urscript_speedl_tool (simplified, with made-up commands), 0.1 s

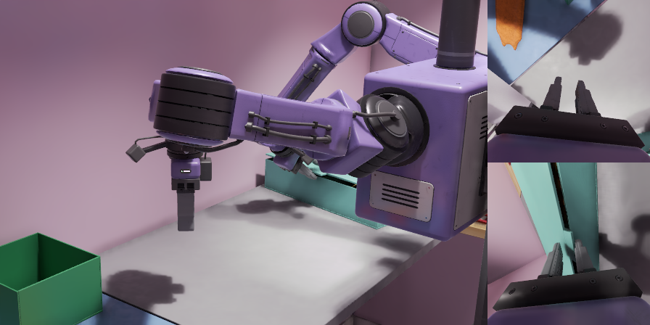R 188 520 1687, 59 61 52, -46 79 -40, 27. L -95 462 1172, 0 100 0, -9 0 100, 29. Base. Camera 625, 1 29 96, 100 -2 0

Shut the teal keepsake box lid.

right: speedl(in_tool([-0.002, 0.013, 0.011, 0.02, 0.02, -0.03]), a=5)
right: rq_move(183)
left: speedl(in_tool([0.000, 0.000, 0.000, 0.00, 0.00, 0.00]), a=5)
left: rq_move(176)
set_base([0.000, 0.000, 0.00])
